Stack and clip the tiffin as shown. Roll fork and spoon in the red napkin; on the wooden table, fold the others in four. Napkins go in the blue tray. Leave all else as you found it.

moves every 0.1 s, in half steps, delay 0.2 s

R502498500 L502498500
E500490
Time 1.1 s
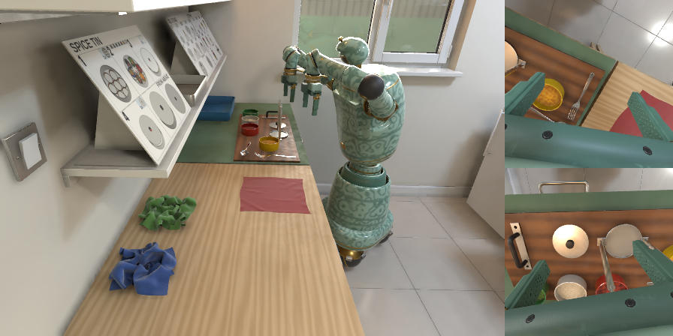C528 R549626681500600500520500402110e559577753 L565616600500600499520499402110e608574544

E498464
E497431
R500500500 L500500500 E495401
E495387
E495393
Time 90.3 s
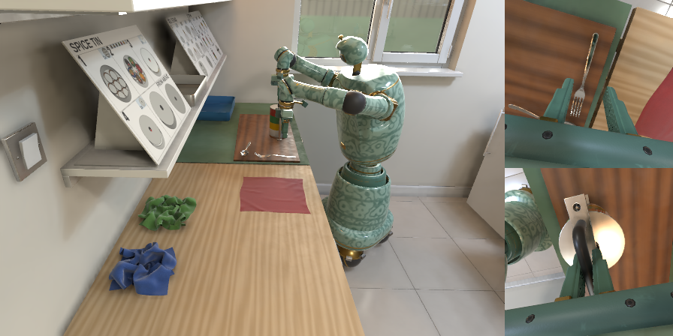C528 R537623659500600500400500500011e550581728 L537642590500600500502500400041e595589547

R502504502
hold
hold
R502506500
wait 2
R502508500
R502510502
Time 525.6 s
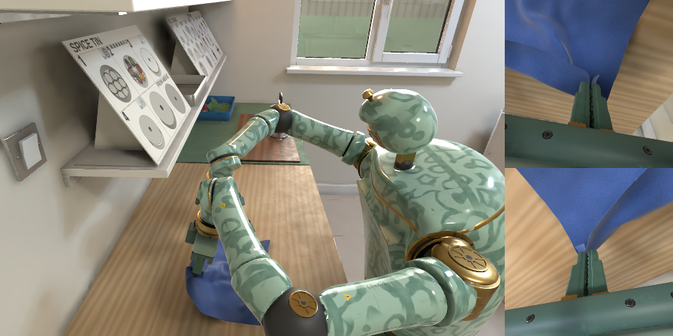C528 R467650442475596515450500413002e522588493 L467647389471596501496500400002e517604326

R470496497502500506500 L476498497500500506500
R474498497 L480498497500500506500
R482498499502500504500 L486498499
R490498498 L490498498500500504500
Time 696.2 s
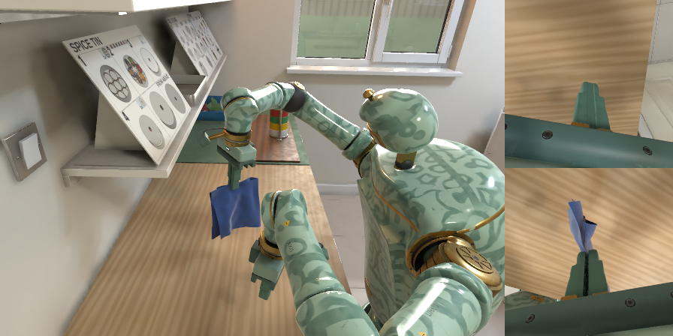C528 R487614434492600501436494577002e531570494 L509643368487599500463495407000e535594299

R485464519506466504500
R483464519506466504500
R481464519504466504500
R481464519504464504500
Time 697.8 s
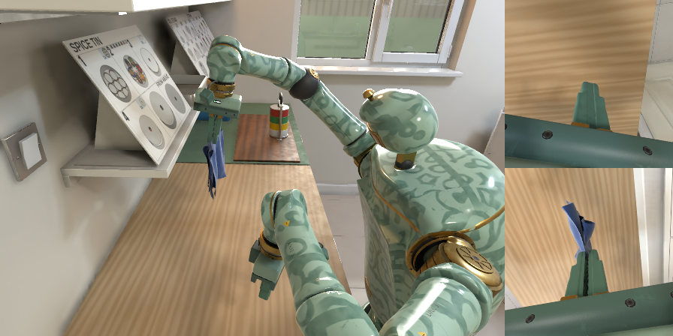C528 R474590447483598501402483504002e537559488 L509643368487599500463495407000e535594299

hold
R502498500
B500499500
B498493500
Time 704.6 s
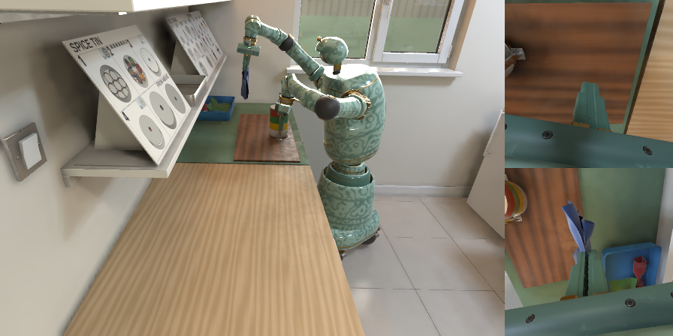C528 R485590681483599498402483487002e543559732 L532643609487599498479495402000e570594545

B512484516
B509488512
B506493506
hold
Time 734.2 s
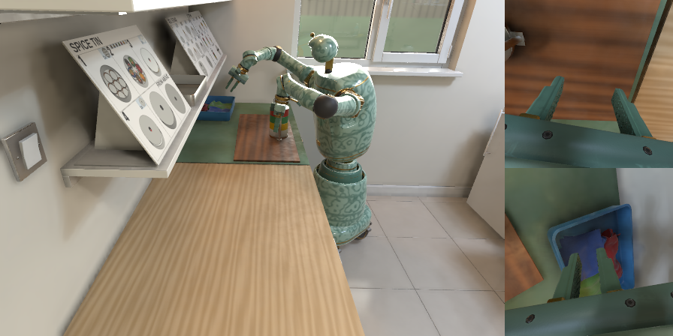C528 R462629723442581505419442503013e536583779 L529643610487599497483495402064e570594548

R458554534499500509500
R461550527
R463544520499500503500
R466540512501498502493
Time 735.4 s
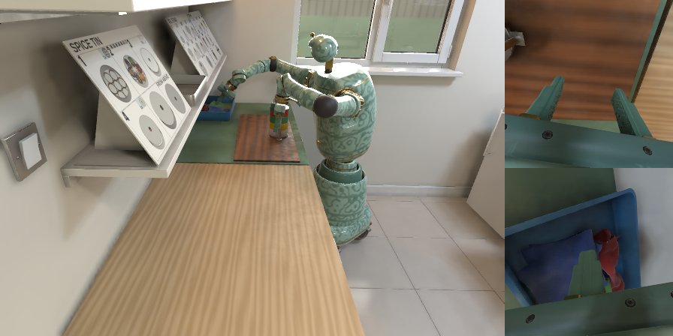C528 R445651732437578504423437504000e532597780 L529643610487599497483495402064e570594548

R498500501499500498500
R496504500
R491512499501500497500
R487518499500500496500
R482524499
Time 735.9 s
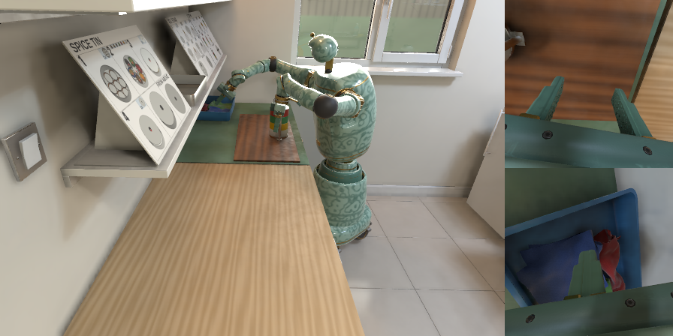C528 R444653732438578504422438504000e531597779 L529643610487599497483495402064e570594548

R480526499498498494500
R480526499499500492500
R482526499499500492500e481504475
R484526498501500491500
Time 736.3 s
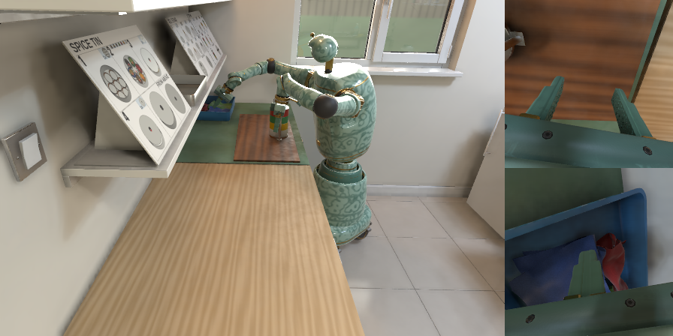C528 R440658732442581503419442504000e527600775 L529643610487599497483495402064e570594548

R487524499500500489500
R487524501498500486500
R490522502498500486500
R492522501498500486500
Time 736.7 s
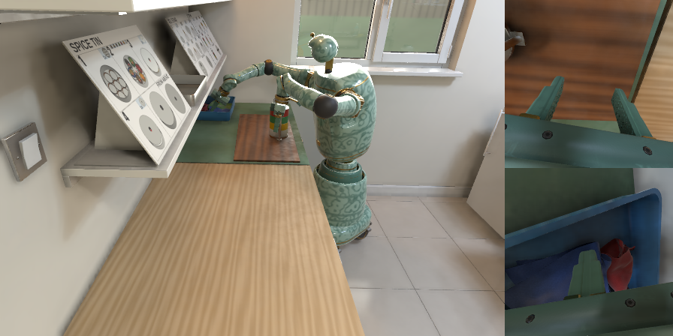C528 R436664732449586503414449504000e524601769 L529643610487599497483495402064e570594548

R494520500499500487500
R496518500500500489500
R497514499499500492500
R498510501500500494500
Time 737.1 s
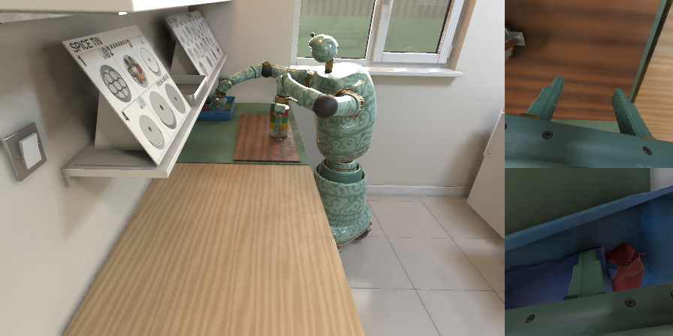C528 R434669732459591503409458505000e521603764 L529643610487599497483495402064e570594548

hold
R500500500499500498500
hold
R500498500500500500500
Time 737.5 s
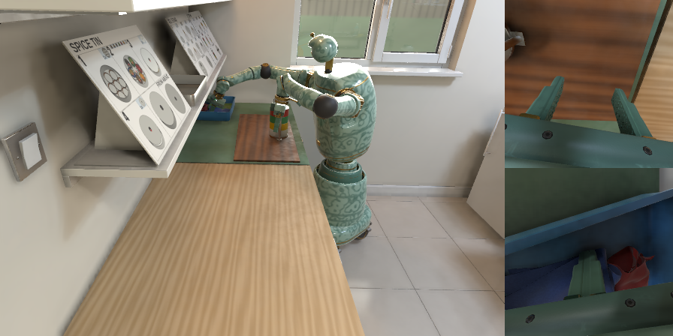C528 R434670732461592502408461505000e520604762 L529643610487599497483495402064e570594548

hold
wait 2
R503502501
R503508501
R500510500
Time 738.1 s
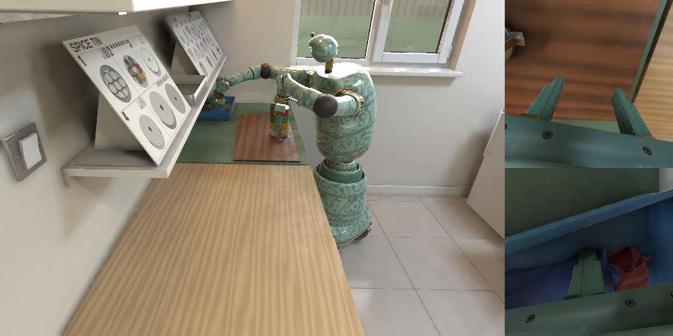C528 R434671732461592502408461505000e520605762 L529643610487599497483495402064e570594548

R500506500
hold
hold
hold
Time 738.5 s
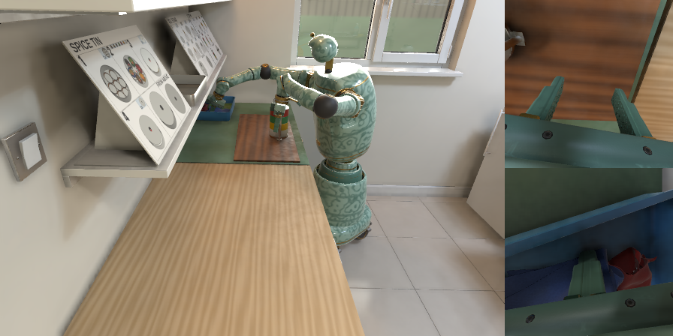C528 R434672732461592502408461505000e519605762 L529643610487599497483495402064e570594548

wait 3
R500502500
R498502501
R494502500
R492502501
R489502500
R487502501
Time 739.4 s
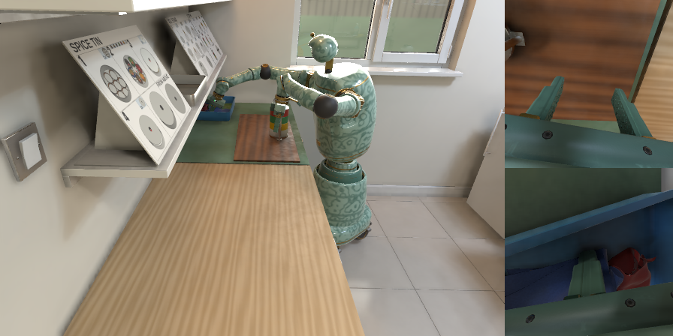C528 R433672732461592502408461505000e519606760 L529643610487599497483495402064e570594548

R487502501
R487502501
R487500501
R489502500
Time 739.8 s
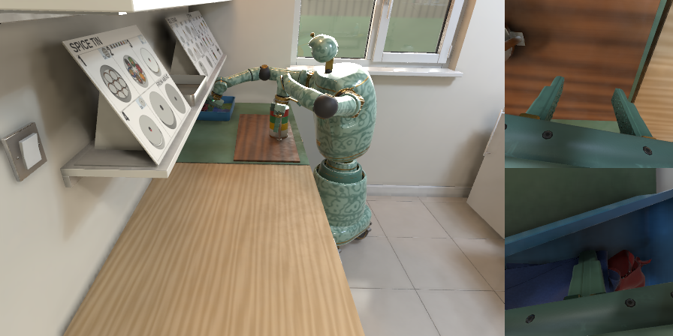C528 R430672732461592502408461505000e518607757 L529643610487599497483495402064e570594548

R491502499
R494500500
hold
hold
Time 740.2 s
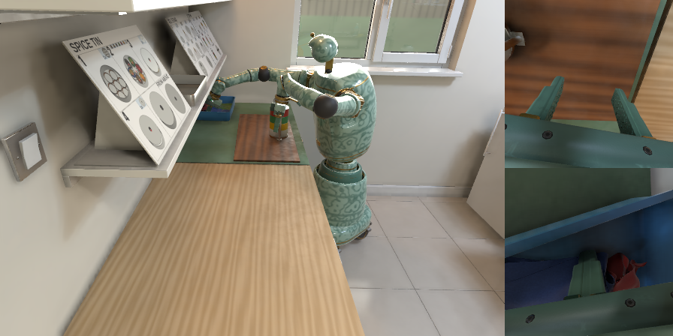C528 R428672732461592502408461505000e517608755 L529643610487599497483495402064e570594548

hold
R502498499
R502494499499500503500
R503488501500500506500
R507482501501500508500
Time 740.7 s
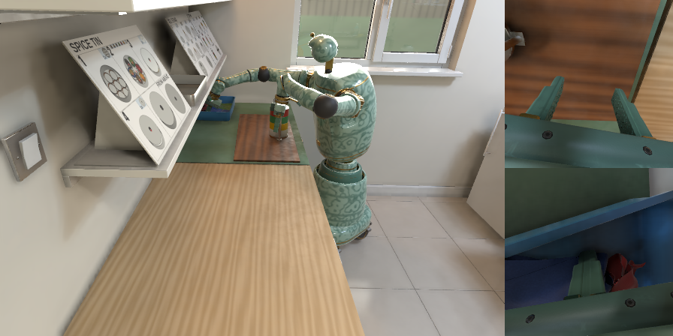C528 R428671732460592502409460505000e517607755 L529643610487599497483495402064e570594548

R513478499500500511500
R515474500501500513500
R520472501501500513500
R523470499501500513500
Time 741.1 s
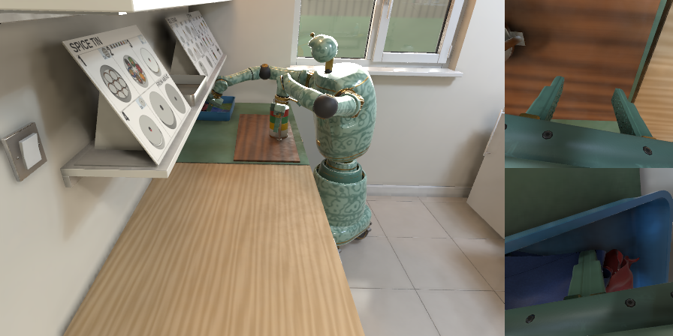C528 R430667732454589503412454504000e520604762 L529643610487599497483495402064e570594548

R525472498500500515500
R525470498500500515500
R528470499501500513500
R530470499502500510500
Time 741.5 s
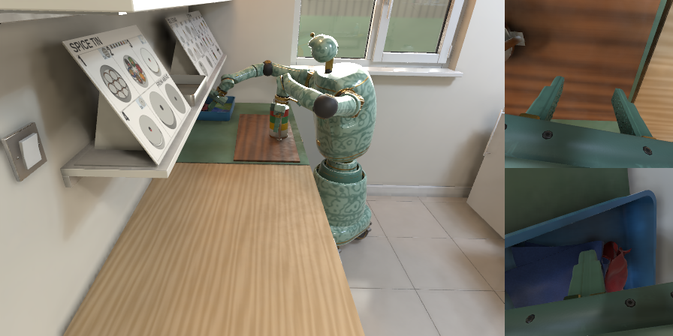C528 R435661732444583503417444504000e524600770 L529643610487599497483495402064e570594548

R530470499501500508500
R530470499500500506500
R527472498500500504500
R523476499500500504500
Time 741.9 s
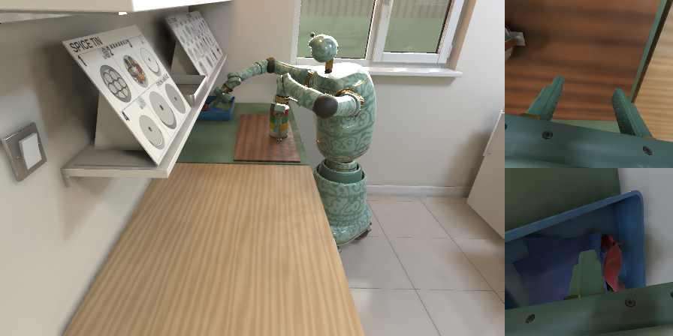C528 R441655732439579503421439504000e529597776 L529643610487599497483495402064e570594548

R517482500
R511488500
R506494500
hold
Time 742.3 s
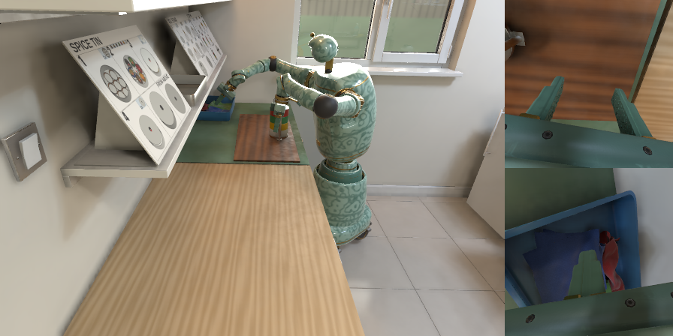C528 R445651732437578503422437504000e531596779 L529643610487599497483495402064e570594548

hold
R501504502504500498510
R501508502507500497514
R501516502511500491500
R501522502516500487512
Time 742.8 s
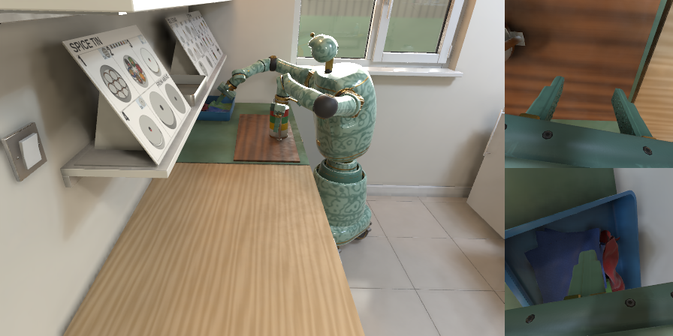C528 R445652732438578504422438503014e531596778 L529643610487599497483495402064e570594548

R500528504519500484500
R500530504522498480508
R500530506521498478500
R502528504521498476505
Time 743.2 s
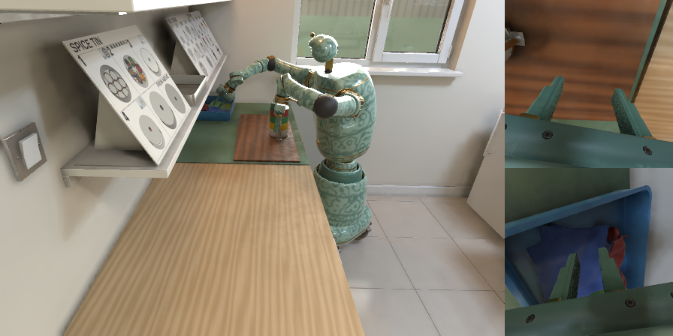C528 R444657733446583514416446495034e526594771 L529643610487599497483495402064e570594548

R503524503520498475500
R503522503517496474504
R503520503515496472500
R503520501514496471500
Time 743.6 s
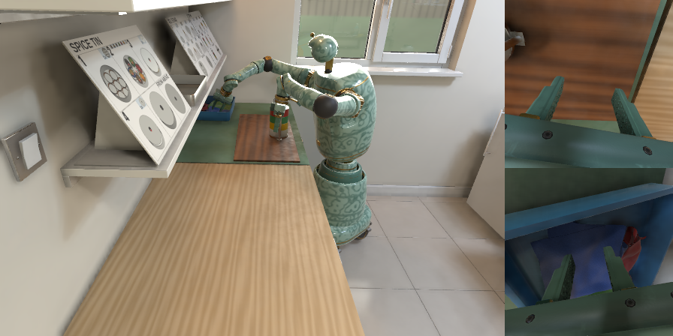C528 R445663734461588526408463487043e521594761 L529643610487599497483495402064e570594548

R503518501512496471500
R504516498508496473500
R504512498505496476500
R502510499504498479500
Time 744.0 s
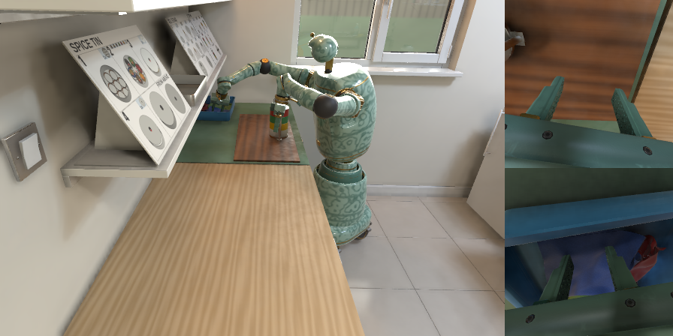C528 R445668734481592534403487481043e516597750 L529643610487599497483495402064e570594548

R500508500503498486500
R502506499501498491500
hold
hold
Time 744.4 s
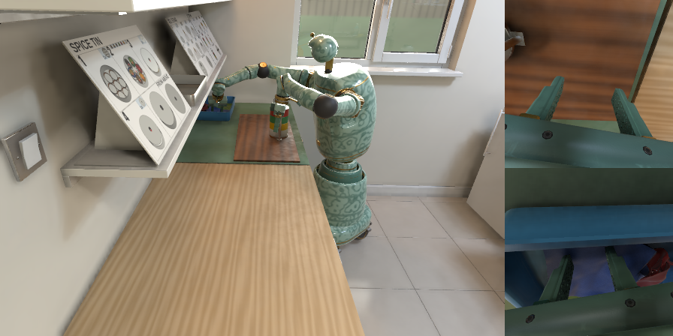C528 R445670734492593536402499479043e514601742 L529643610487599497483495402064e570594548

R500498500
hold
hold
hold
R501504502
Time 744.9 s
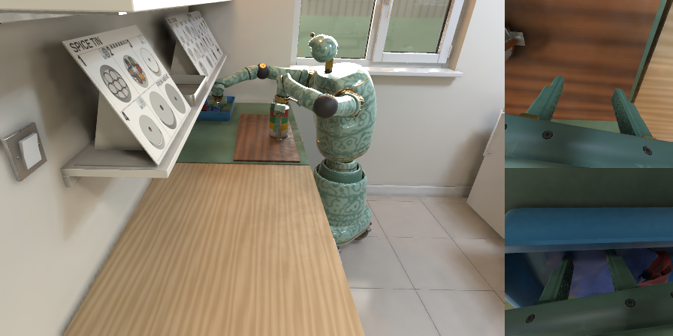C528 R445670734492593536402500479043e514601742 L529643610487599497483495402064e570594548

R501510502
R502510499
R502506499
R502504499
hold
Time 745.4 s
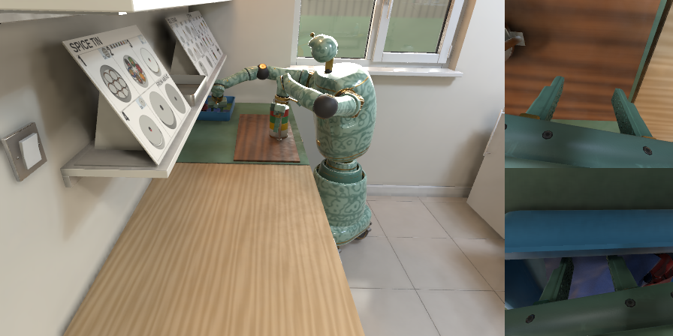C528 R445672734492593536402500479043e514602742 L529643610487599497483495402064e570594548

hold
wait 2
R500502500500500500497
hold
R498502501500500500495
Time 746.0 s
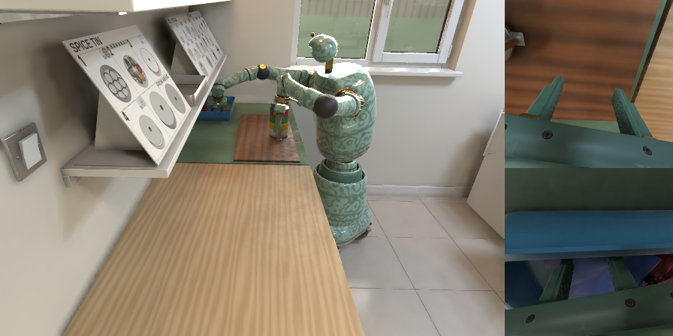C528 R445672734492593536402500479041e514602742 L529643610487599497483495402064e570594548

R496502500
R496502500500500500495
R496502500
R496504500500500500496
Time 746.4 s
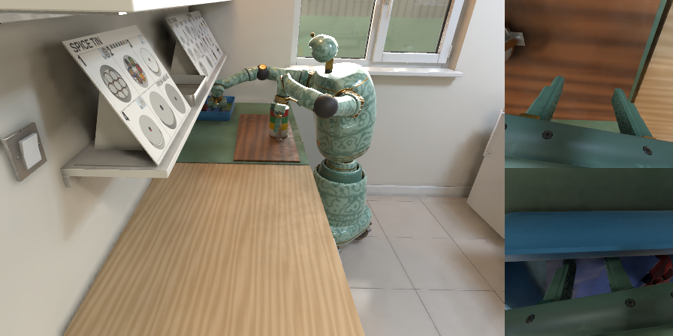C528 R444672734492593537402500479032e514602740 L529643610487599497483495402064e570594548

R495502498
R495502498500500500496
hold
R497504499500500500496
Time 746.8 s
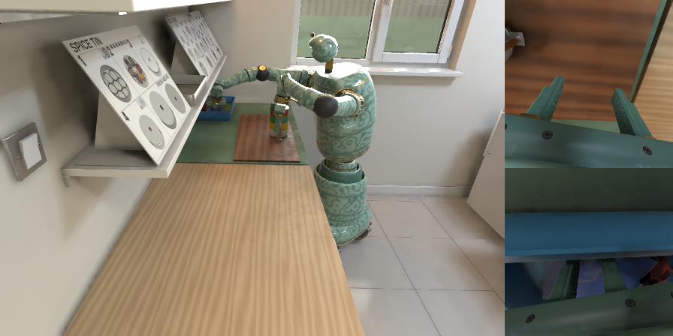C528 R443672734492593537402500479024e514603738 L529643610487599497483495402064e570594548

R496504500
R496502500500500500495
R496504500
R497504499500500500496
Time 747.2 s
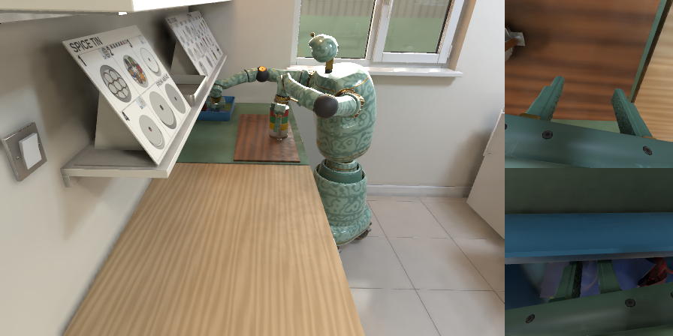C528 R442672733492593537402500479015e513604737 L529643610487599497483495402064e570594548

R497502499
R496502500500500500497
R495504498
R495504498500500500495
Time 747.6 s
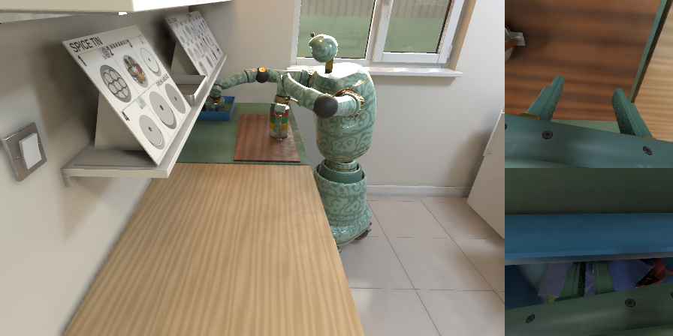C528 R441672733492593537402500479007e513605735 L529643610487599497483495402064e570594548

R495502498
R496504500
R496504500
hold
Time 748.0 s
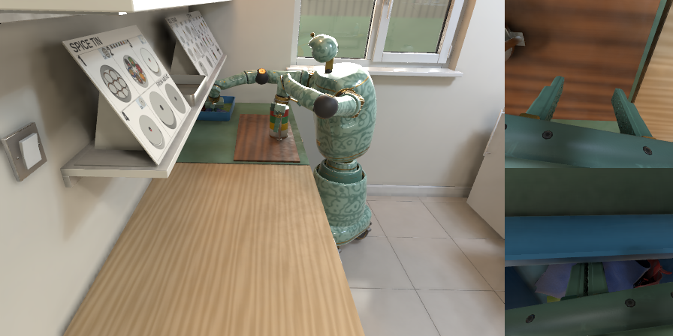C528 R440672733492593537402500479002e513607733 L529643610487599497483495402064e570594548

R500502500
hold
hold
R500500500
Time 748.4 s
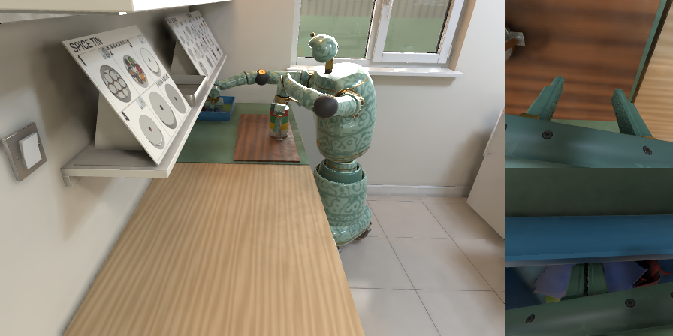C528 R440672733492593537402500479002e513607732 L529643610487599497483495402064e570594548

R500500500498500501510
R502500499498500501504
R503496501498500501497
R502494499
R502492499500500504505
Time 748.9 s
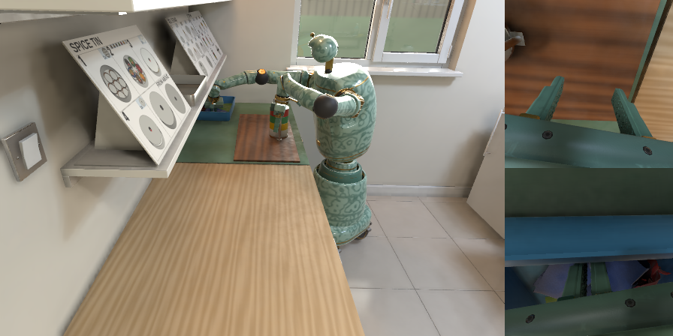C528 R440671733492593536402500479008e513607733 L529643610487599497483495402064e570594548

R503490501499500509500
R505486502497502514500
R506482500495504519500
R506480500495504524503
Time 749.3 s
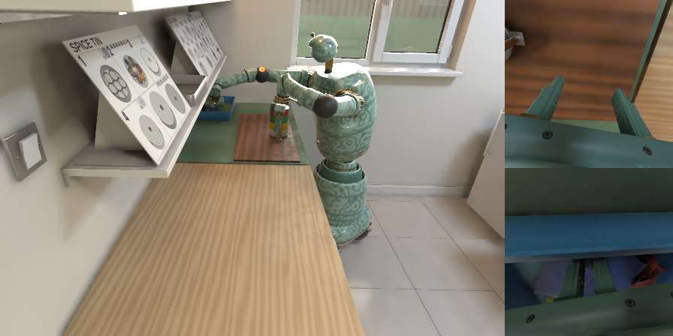C528 R440670733486593535402493480013e514602739 L529643610487599497483495402064e570594548

R506478500492504527500
R508478499490504528500
R508476499487504531500
R508474499484504530500
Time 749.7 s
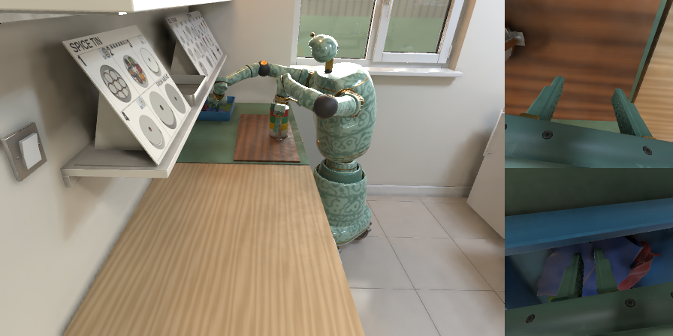C528 R441666733472591531404476483016e518596753 L529643610487599497483495402064e570594548

R510470498482504529500
R510470498479504528500
R510468498478502526500
R510466498477502522500
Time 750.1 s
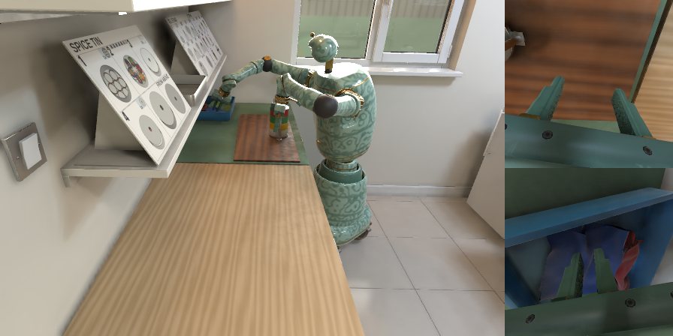C528 R443659732451585520413452491016e524593766 L529643610487599497483495402064e570594548

R509464496476502521500
R509468496478500515500
R507478497485500510500
R506486498490500506500
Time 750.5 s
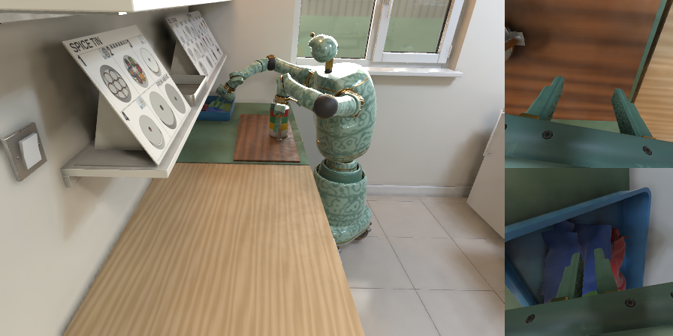C528 R445653731440580508420440500016e530594777 L529643610487599497483495402064e570594548

R502492499
hold
hold
R502500499
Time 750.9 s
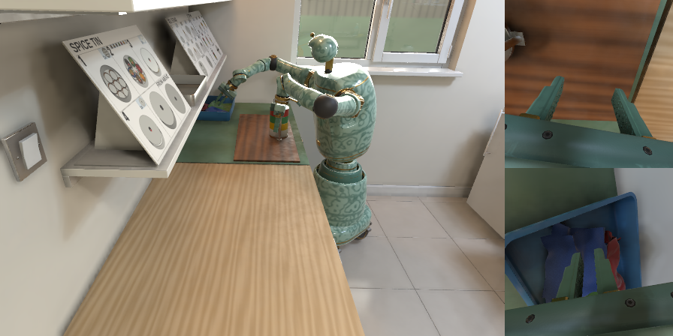C528 R446650731437578503422437504016e532595779 L529643610487599497483495402064e570594548

hold
R499504498
R496508495499500498495
R493514492500500496500
R489518489500500494497
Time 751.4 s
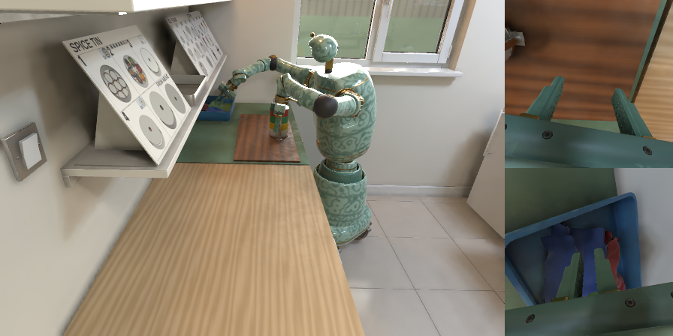C528 R445652730438578503422438504011e531595778 L529643610487599497483495402064e570594548

R486524486499500492500
R485528484498500490494
R485528484499500487500
R486528486499500487500
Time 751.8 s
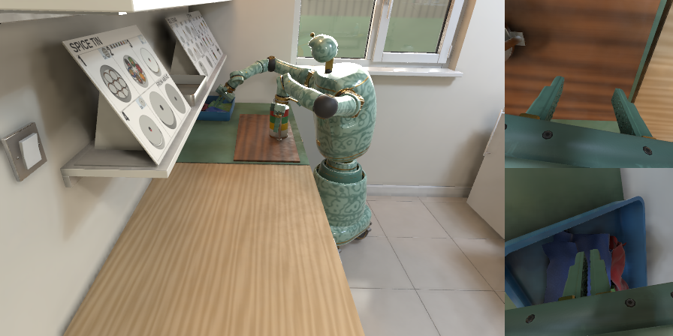C528 R442657727443582502418443505000e527597773 L529643610487599497483495402064e570594548

R487526490498500486500
R490524491500500483500
R493522492499498481500
R493522494499498481500
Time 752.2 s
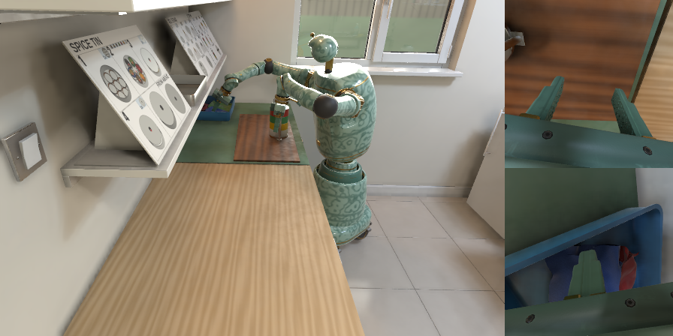C528 R440662725451587502413451505000e522599766 L529643610487599497483495402064e570594548

R494522496498500479500
R494520496498500479500
R497514497499500481500
R499512498498500484500
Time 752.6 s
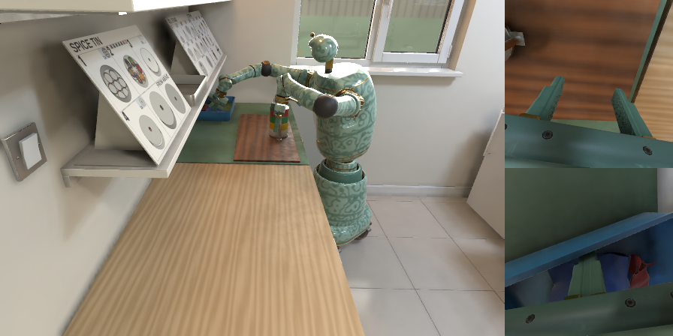C528 R438668724466594501406466505000e518602758 L529643610487599497483495402064e570594548

R500506500500500489500
R500504500500500494500
R500500500498500496500
R502500499499500498500
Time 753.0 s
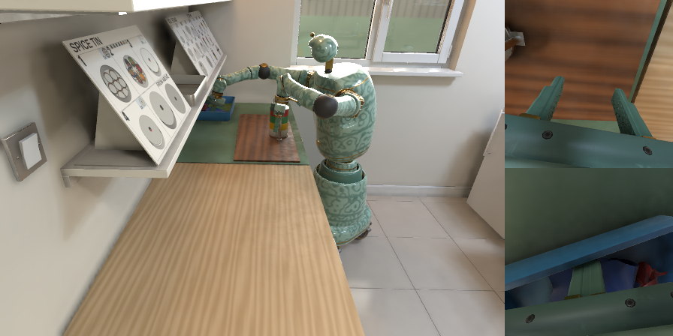C528 R437670724475597501403475505000e516604753 L529643610487599497483495402064e570594548

hold
hold
R501498502
R501504502
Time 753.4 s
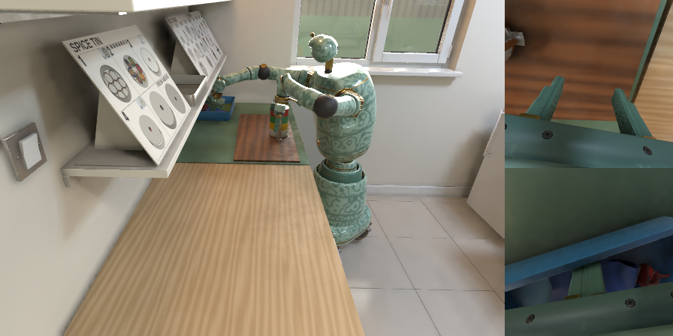C528 R437670724476597500403476505000e516604752 L529643610487599497483495402064e570594548

R501510502
R500510500
hold
R502502499
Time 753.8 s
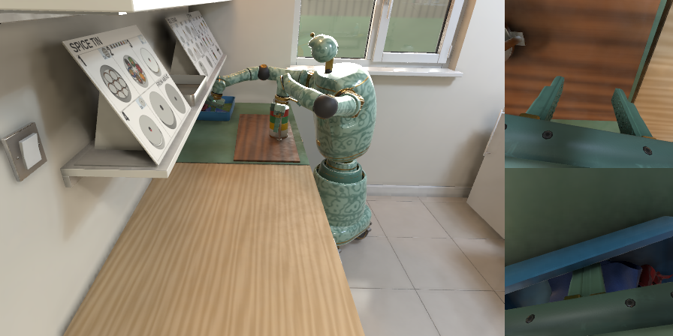C528 R437672724476597500403476505000e516605752 L529643610487599497483495402064e570594548

hold
R503502501
hold
hold
hold
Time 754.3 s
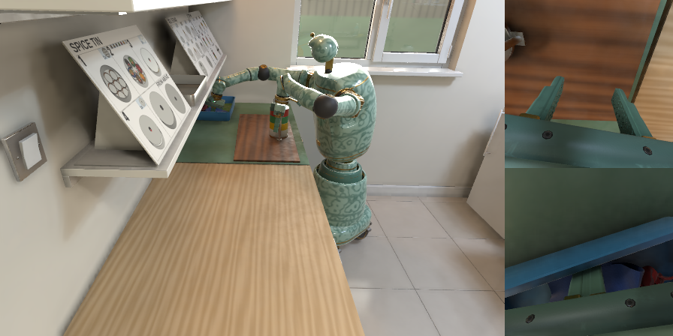C528 R438672724476597500403476505000e516605752 L529643610487599497483495402064e570594548

R503502501
R505502502
R509500505
R511500506
R516502507
R518502508
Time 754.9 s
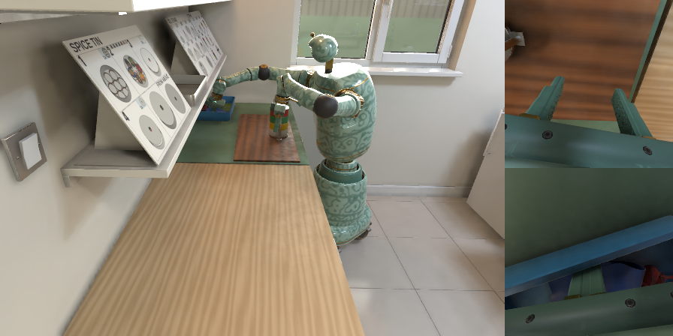C528 R439672725476597501403476505000e517604754 L529643610487599497483495402064e570594548

R519500510
R516500508
R518500508
R517500506
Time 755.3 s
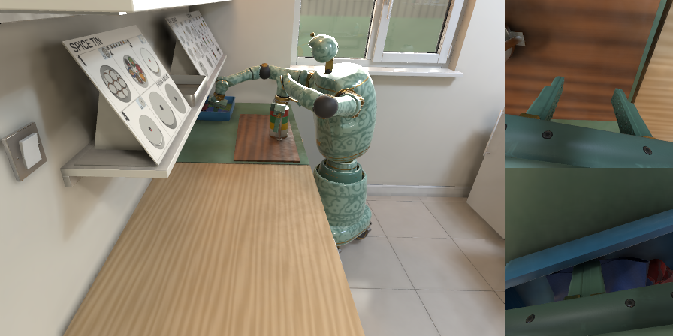C528 R442672726475597500403475505000e519603759 L529643610487599497483495402064e570594548

R517502506
R517500506
R520500507
R518502508
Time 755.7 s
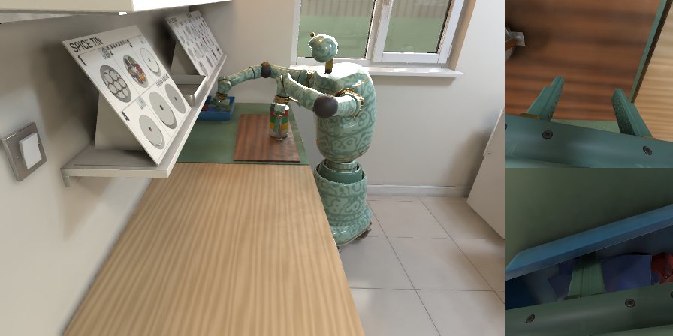C528 R446672727475597500403475505000e520602763 L529643610487599497483495402064e570594548

R517500506
R517500504
R517502504
R517502504
